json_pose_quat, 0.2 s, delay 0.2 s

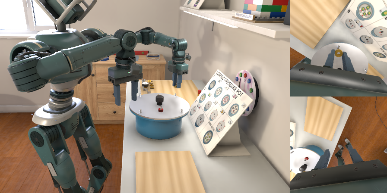R 444 -202 294, 0 0 -100, -51 -86 0, 58. L 511 263 202, -1 0 -100, 80 -60 -1, 25. Base. Camera 787 -902 635, -33 86 -39, 93 37 1
{"right": {"position": [0.444, -0.202, 0.294], "rotation": [0.001, -0.965, 0.263, 0.002], "gripper": 0.058}, "left": {"position": [0.511, 0.263, 0.202], "rotation": [0.002, -0.895, -0.446, 0.002], "gripper": 0.025}, "base": [0.000, 0.000, 0.000]}

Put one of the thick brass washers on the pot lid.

{"left": {"position": [0.509, 0.263, 0.181], "gripper": 0.000}}
